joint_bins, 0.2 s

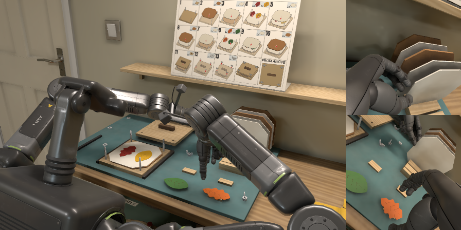R joints 152 68 -80 129 101 -93 54, 433 -235 124, 0 0 -100, 99 17 0, 63, tips 15 8 124, 24 85 126, 6 86 125, -9 40 66, -21 39 59. L joints 143 10 -114 79 88 -19 107, 678 -167 111, -1 -84 -54, -100 1 0, 12, tips 15 -33 125, 24 -60 125, 6 -60 126, -10 -40 66, -21 -39 59. Torso joints 56. Base. Camera -238 -512 578, 80 46 -39, 49 -87 -1

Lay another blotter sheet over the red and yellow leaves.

128 128 128 128 128 128 128 166 128 128 128 128 128 128 128 128 128 128 128 128 128 128 128 127 123 128 124 124 128 132 32 128 128 128 128 128 128 128 128 128 128 128 128 128 128 128 128 128 128 128
